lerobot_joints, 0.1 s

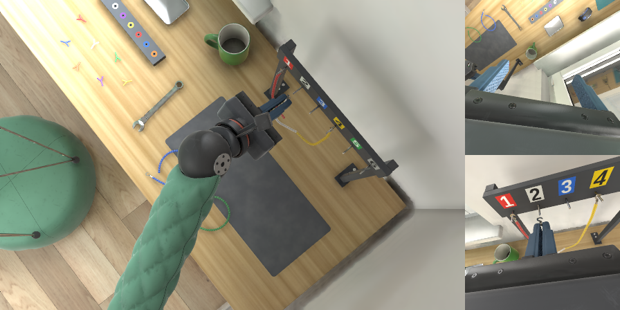R joints 81 21 -84 94 -134 42 42, 911 193 323, 61 61 -50, 71 -70 0, 3. L joints -15 129 26 106 128 -85 29, 662 441 590, 0 0 -100, 0 100 0, 110. Torso joints 737. Camera 836 -13 1200, -1 11 -99, 99 11 0
{"right_j1.pos": 81.0, "right_j2.pos": 20.9, "right_j3.pos": -83.7, "right_j4.pos": 93.5, "right_j5.pos": -134.3, "right_j6.pos": 42.1, "right_j7.pos": 42.0, "right_grip.pos": 3, "left_j1.pos": -15.3, "left_j2.pos": 129.3, "left_j3.pos": 26.3, "left_j4.pos": 105.7, "left_j5.pos": 127.7, "left_j6.pos": -85.4, "left_j7.pos": 28.7, "left_grip.pos": 100, "t1.pos": 736.7}

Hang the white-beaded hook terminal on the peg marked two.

{"right_j1.pos": 81.0, "right_j2.pos": 20.4, "right_j3.pos": -83.7, "right_j4.pos": 92.7, "right_j5.pos": -134.1, "right_j6.pos": 41.8, "right_j7.pos": 41.6, "right_grip.pos": 4, "left_j1.pos": -15.3, "left_j2.pos": 129.3, "left_j3.pos": 26.3, "left_j4.pos": 105.7, "left_j5.pos": 127.7, "left_j6.pos": -85.4, "left_j7.pos": 28.7, "left_grip.pos": 100, "t1.pos": 736.7}
